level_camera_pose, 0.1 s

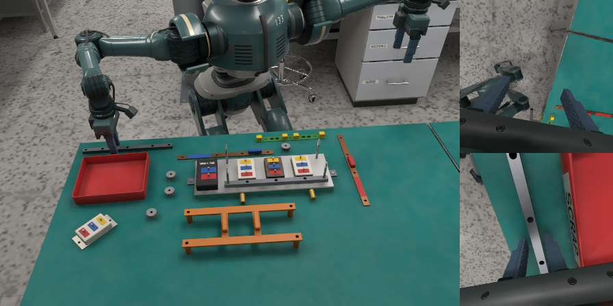R -377 761 894, 0 100 0, 4 0 -100, 26. L 479 573 1058, -3 100 -1, 1 -1 -100, 80. Base. Camera 780, -3 67 74, 100 4 0
R406690474500600500504500400026 L620643514497600499501499400080 B500500500

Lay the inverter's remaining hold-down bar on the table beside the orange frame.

R408684473 L620643515
